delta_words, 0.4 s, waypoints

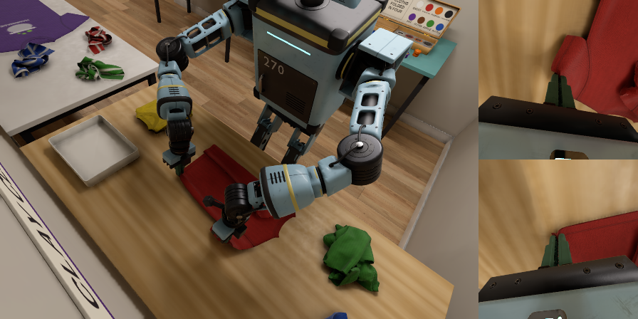R -150 812 576, -7 100 -7, 68 9 73, 4. L 37 779 309, -8 99 -7, 68 10 72, 3. Base. Camera 844, 8 78 62, 100 -10 0

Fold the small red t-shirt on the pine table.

R right 7 up 10 away 8 tipnear 4 tipleft 3 close 4 L right 21 up 29 away 23 tipnear 3 tipleft 3 close 3 B500500500
